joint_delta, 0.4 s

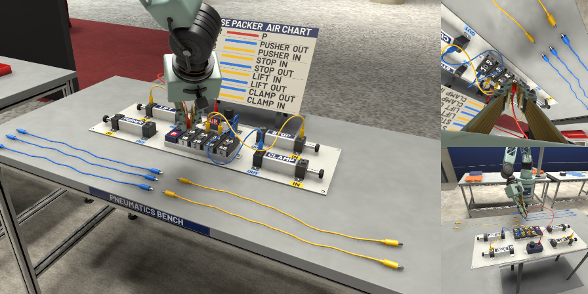R joints 29 47 96 60 36 -117, 908 -291 139, 47 32 -82, -60 80 -3, 12. Torso joints 167. Camera 128 -725 567, 80 34 -49, 41 -91 3

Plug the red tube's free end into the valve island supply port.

R484542509713534340488
